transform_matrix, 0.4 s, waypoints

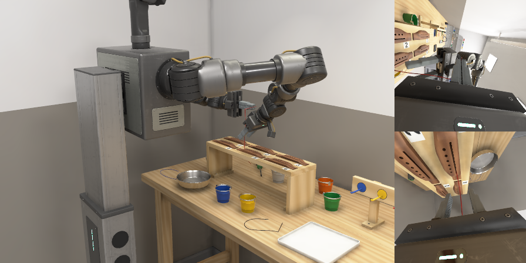R 489 -28 238, -10 70 -71, -99 -14 0, 40. L 541 -8 348, 14 -99 0, 0 0 100, 0. Base. Camera -615 -1332 726, 53 80 -27, 83 -56 -2
right matrix: 0.098 -0.990 -0.101 0.489 -0.704 -0.141 0.696 -0.028 -0.703 0.003 -0.711 0.238; gripper: 0.040
left matrix: 0.990 -0.001 0.143 0.541 0.143 0.003 -0.990 -0.008 0.000 1.000 0.003 0.348; gripper: 0.000
base: 0.000 0.000 0.000

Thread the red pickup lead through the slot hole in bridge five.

right matrix: 0.099 -0.990 -0.101 0.489 -0.704 -0.141 0.696 -0.029 -0.703 0.003 -0.711 0.238; gripper: 0.000
left matrix: 0.990 -0.001 0.143 0.541 0.143 0.003 -0.990 -0.008 0.001 1.000 0.003 0.348
